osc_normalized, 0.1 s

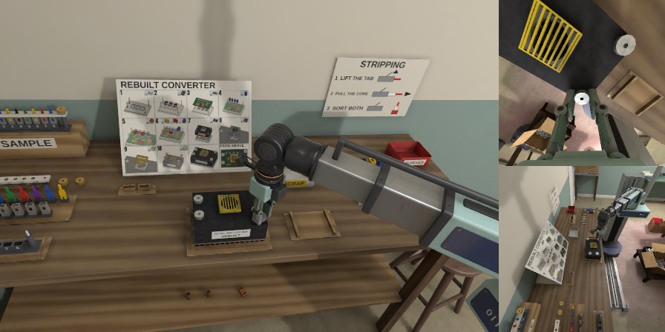R 563 -397 108, 0 0 -100, -80 -60 0, 23. Base. Camera 742 155 753, -18 -74 -64, -98 15 9

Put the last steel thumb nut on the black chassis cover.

[0.000, -0.003, -0.003, -0.001, 0.001, -0.347, 0.99, 0.000, 0.000, 0.000]
